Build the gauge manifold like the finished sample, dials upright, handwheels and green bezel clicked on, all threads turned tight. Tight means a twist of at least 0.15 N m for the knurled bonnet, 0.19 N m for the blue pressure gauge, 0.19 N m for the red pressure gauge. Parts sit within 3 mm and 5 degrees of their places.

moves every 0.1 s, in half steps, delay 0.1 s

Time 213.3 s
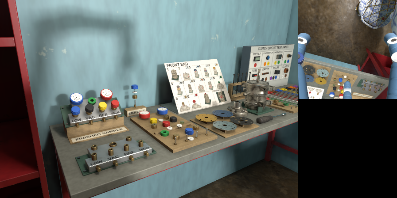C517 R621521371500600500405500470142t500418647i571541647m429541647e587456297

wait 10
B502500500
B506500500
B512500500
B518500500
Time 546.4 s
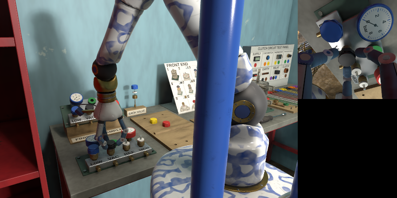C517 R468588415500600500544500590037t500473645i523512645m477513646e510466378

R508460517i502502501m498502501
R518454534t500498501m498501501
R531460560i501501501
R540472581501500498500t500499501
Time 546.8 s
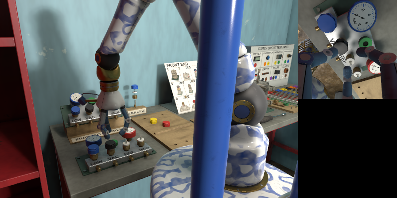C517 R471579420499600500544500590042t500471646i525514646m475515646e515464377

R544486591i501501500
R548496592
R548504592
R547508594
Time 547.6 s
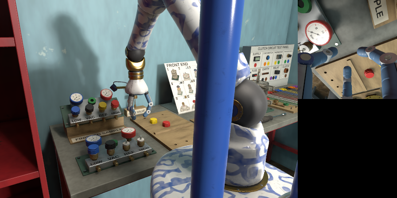C517 R491579460500600499544501590044t500470647i526515646m474515647e515470397

R544524589
R544526591
R542528584
R539528577
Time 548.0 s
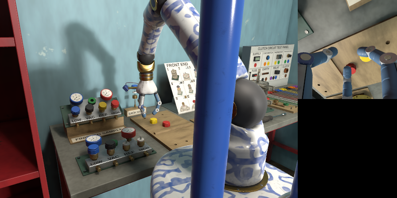C517 R500585480500600499544501590044t500470647i526515646m474515647e516478411

R533524563
R523518546
R512510524
hold
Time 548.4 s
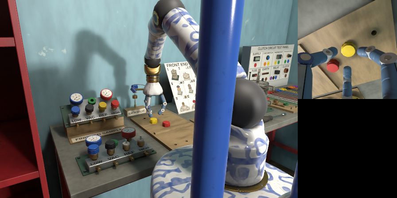C517 R507589492500600499544500590044t500470647i526515646m474515647e518487422

hold
hold
hold
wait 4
R499522498
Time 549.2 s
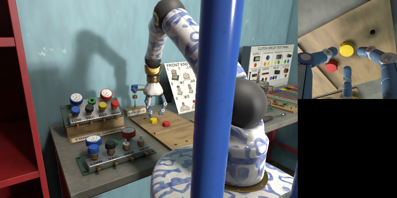C517 R507590492500600500544500590044t500470647i526515646m474515647e518487422

R499544496
R501544498
R502530499
R502516499
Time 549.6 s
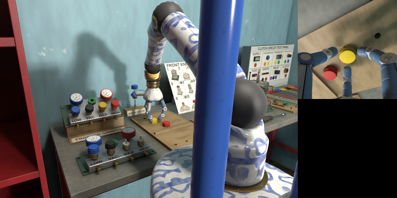C517 R507596492500600500544500590044t500470647i526515646m474515647e517490424

R500506500
hold
hold
Rt500503500i498499500m502499500
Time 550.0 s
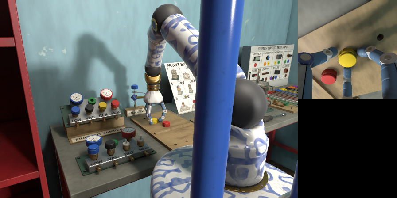C517 R507599492500600500544500590044t500470647i526515646m474515647e517491425

Rt500505500i496498500m504498500
Rt500505500
Rt500505500i496498500m504498500
Rt500505500i496498500m504497500
Rt500501500i499499500m504497500
